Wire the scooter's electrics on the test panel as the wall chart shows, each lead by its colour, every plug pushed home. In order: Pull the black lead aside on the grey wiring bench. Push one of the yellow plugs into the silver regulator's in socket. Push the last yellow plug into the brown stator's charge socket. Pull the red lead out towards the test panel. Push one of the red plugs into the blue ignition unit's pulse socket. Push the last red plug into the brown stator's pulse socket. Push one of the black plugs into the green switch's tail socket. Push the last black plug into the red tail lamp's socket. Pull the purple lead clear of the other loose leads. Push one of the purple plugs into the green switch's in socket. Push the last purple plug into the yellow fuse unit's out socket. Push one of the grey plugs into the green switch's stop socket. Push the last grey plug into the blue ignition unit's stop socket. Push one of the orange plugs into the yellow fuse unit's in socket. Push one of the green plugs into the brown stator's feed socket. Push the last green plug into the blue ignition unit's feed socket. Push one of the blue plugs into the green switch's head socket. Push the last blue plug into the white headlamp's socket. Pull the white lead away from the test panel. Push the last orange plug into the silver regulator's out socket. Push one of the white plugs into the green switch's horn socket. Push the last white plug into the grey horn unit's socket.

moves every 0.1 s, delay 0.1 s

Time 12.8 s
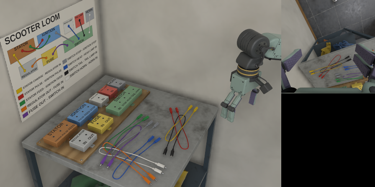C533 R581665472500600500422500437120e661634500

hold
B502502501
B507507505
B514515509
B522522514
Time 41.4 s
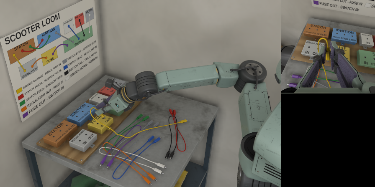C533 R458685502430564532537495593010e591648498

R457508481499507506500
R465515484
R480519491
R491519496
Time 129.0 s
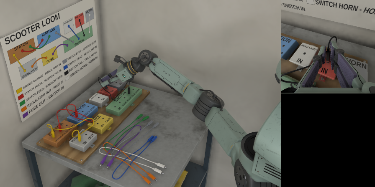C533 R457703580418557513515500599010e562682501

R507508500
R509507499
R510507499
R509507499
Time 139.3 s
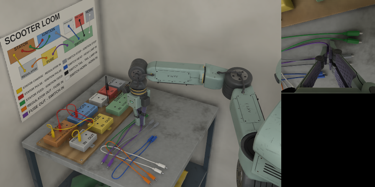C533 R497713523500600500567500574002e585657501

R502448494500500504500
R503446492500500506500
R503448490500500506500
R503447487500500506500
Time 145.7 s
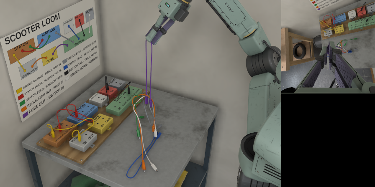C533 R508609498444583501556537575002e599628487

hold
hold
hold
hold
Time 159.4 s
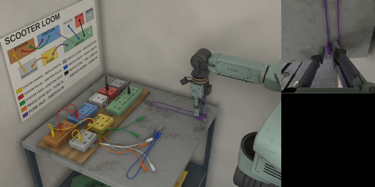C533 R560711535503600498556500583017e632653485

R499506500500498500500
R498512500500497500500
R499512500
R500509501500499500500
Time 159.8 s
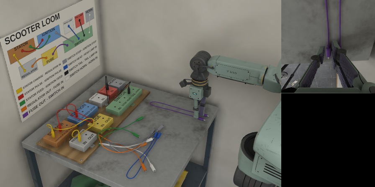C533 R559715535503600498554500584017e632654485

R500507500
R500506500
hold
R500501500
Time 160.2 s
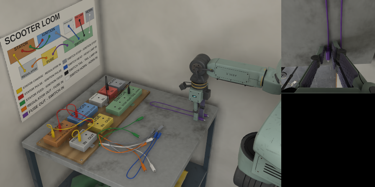C533 R559717536503600498553500585017e632655486

R500501500500500500483
hold
hold
hold
hold
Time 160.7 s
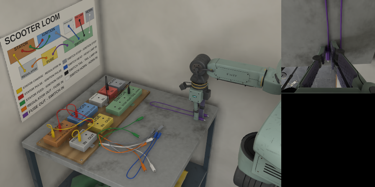C533 R559718536503600498553500585011e632656486

hold
hold
hold
R492487501501500502500
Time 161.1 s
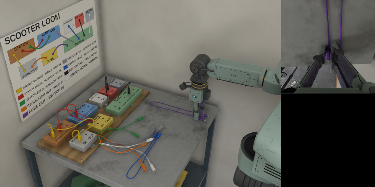C533 R559718536503600498553500585010e632656486

R483474502502500504500
R473468504504499507500
R463469506507499510500
R456474507508499513500
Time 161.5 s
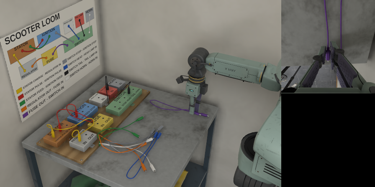C533 R552708536497600501553500585010e630653486

R451479507508499514500
R451482507508499515500
R450483507509500515500
R450483507510500516500
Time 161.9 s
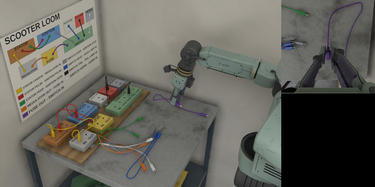C533 R532698539477597513551501586010e625653489

R449484506510499517500
R450484506510499516500
R450485506510499516500
R449486507510499516500
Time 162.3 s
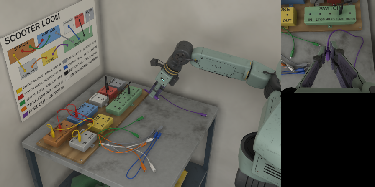C533 R510691542456586525551501586010e619655493

R448487507510499516500
R449491507509499515500
R449495506509499515500
R451505506508499513500
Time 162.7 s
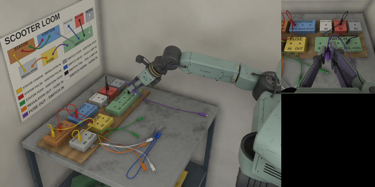C533 R487686545438570535549500587010e611659497

R455515506506500509500
R469527505503500505500
R484532503
R494529502
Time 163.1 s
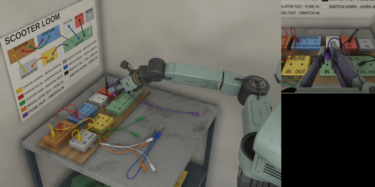C533 R469691547429558539548500588010e600666501

R498522500
R500512499
hold
hold
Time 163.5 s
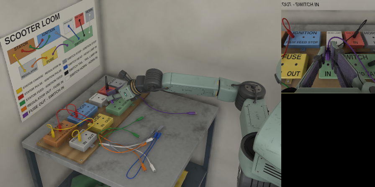C533 R467701547428557539548500588010e599672502

hold
R501503500
R503507499
R503507499
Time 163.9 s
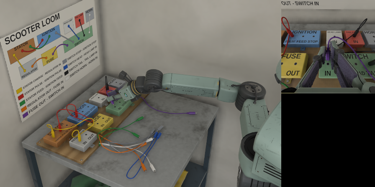C533 R467702547428558539548500588010e599672502

R503506498
R503505498
R504507498
R505507497
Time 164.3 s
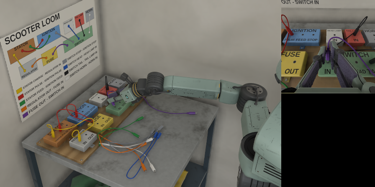C533 R468703546428556540548500588010e601674502

R507506496
R509506495
R509506495
R508506495
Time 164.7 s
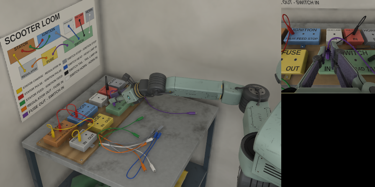C533 R470703545427555540548500588011e603674501

R507506496
R503506499
R500506501
R499509501
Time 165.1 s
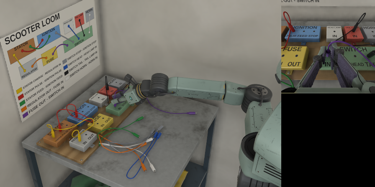C533 R472703544428557540548500588009e605674501

R499513501
R499515501
R499516501
R499514501
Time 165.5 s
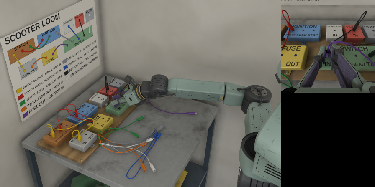C533 R472704544427556540548500588009e605675501

R500515501
R500516501
hold
hold
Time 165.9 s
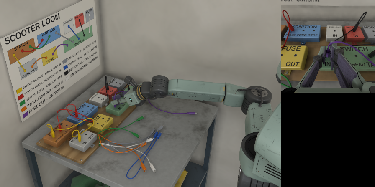C533 R472705544427555540548500588009e605676501

R499508501
R500502501498501497510
R500500500499500498507
R500500500
hold
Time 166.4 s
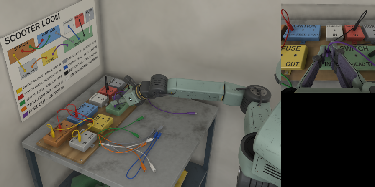C533 R472705544428557540548500588014e604675501

hold
hold
R510489494499500499500
R522477489499499497500
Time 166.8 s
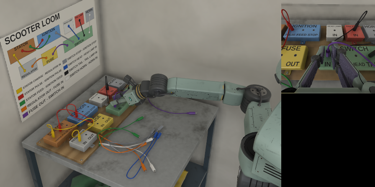C533 R472704544428558539548500588016e604675501

R530468487498497492500
R534468487496494486500
R540478490495492483500
R544493496495492483500
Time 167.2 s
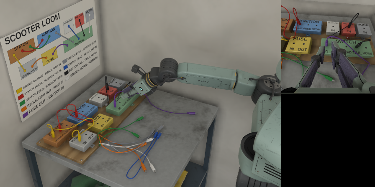C533 R486691539436569533542496590016e612663498

R545502501495492483500
R544506503494491483500
R543508504494492483500
R542509504495492483500
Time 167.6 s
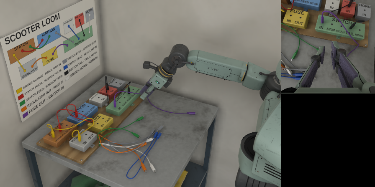C533 R505692539451585520530494595016e617657494

R543509504495492482500
R543509504495492482500
R544509504495492482500
R545511503495492482500
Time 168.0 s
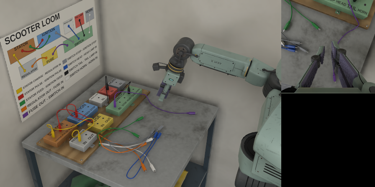C533 R524696541473596510517494598016e619653493

R547512504495492482500
R546515504495493483500
R541520503496494486500
R534524502497495489500
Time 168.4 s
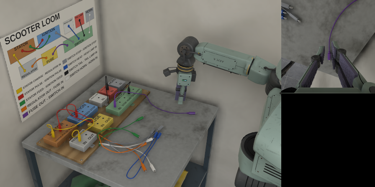C533 R543702543496600502505499600016e619651491

R521524502
R508520501
R503512500
hold
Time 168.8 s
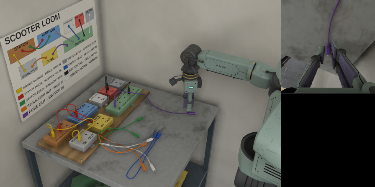C533 R551711543503600500501500600016e622654491

R500500500
hold
R500501500
R500506500500502500500
R500511500500504500500
R499512501500503500500
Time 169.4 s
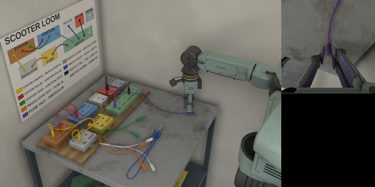C533 R551712543503600500502500600016e622654491

R500511501
R500508500
R500505500
hold
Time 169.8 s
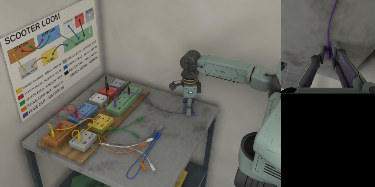C533 R551717544503600500505500600016e622657492

R500501500
R500501500500500500484
hold
hold
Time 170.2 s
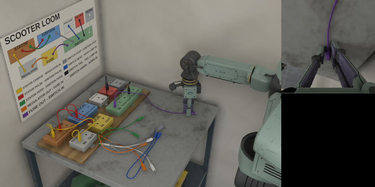C533 R551718544503600500505500600013e623657492

hold
hold
hold
hold
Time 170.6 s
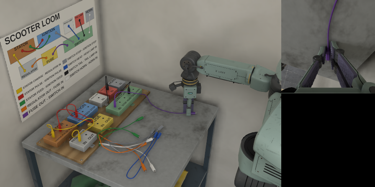C533 R551718544503600500505500600010e623657492

hold
R492486498501501502500
R482473497501502504500
R470467496502504508500
R460469495504505512500
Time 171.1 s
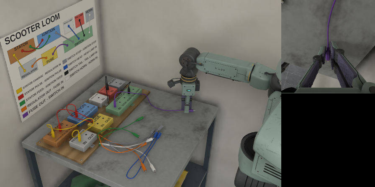C533 R547712543500600501507499600010e621654491

R453474494505506515500
R450479493504507516500
R449483492504507516500
R447483492505507517500
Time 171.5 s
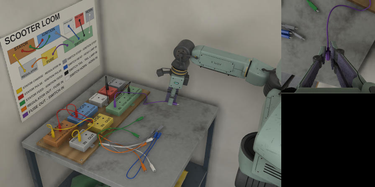C533 R528700540481598507516496599010e618653493

R449484492506507518500
R450484492506507518500
R451485492505507518500
R451485492505507518500
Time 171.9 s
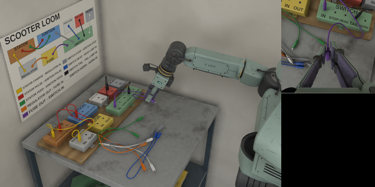C533 R505693536458589518528494596010e614654494

R451486491505507517500
R448487490505507518500
R447490490506507518500
R447494490506507516500
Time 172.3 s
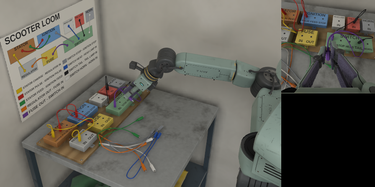C533 R484687532440575529539496592010e608654497

R448503490504506514500
R452513491503504511500
R465526494502502506500
R480533497502501502500
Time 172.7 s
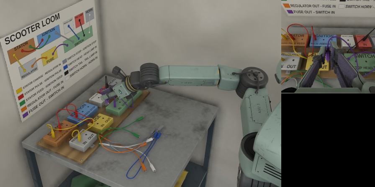C533 R461687528429559538547500588010e595657501

R493530500
R498524500
R500513500
hold
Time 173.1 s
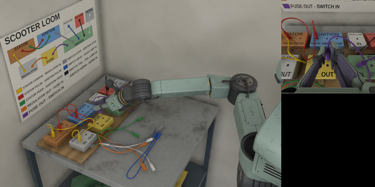C533 R456700527428557540548500588010e590665503

hold
R500500500
R500501500
R501503499
R503506499
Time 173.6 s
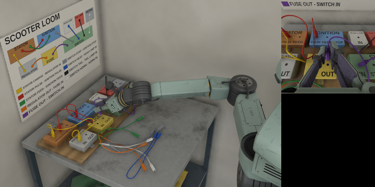C533 R456701527428557540548500588010e590665503

R503507499
R503506498
R503506498499500500500
R504507498
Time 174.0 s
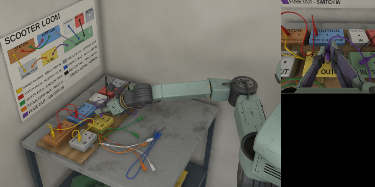C533 R457703526428557540548499588010e591667503

R506506497
R508506496
R508506495
R508506495
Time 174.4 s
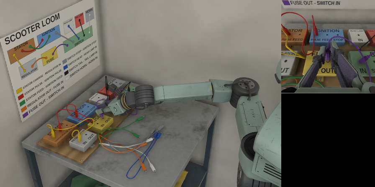C533 R458703526427555540548500588011e593668503

R508506495
R507506496
R503506499
R500507501
